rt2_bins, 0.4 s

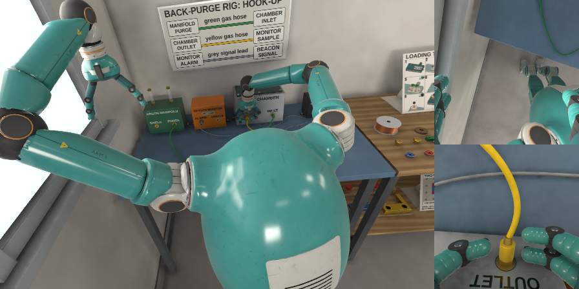R 598 -193 43, 17 -4 -98, 14 99 -2, 30, tips 0 -24 130, 12 23 130, -12 23 130. L 280 339 426, 0 0 -100, 0 -100 0, 126, tips 0 75 145, 12 -74 147, -12 -74 147. Base. Camera -378 199 723, 77 -16 -62, -29 -95 -10

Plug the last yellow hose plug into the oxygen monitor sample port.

0 110 133 143 128 128 128 197 128 129 128 128 127 128 128 127 128 128 128 128 128 128 128 0 128 128 128 128 128 128 128 128 128 128 128 128
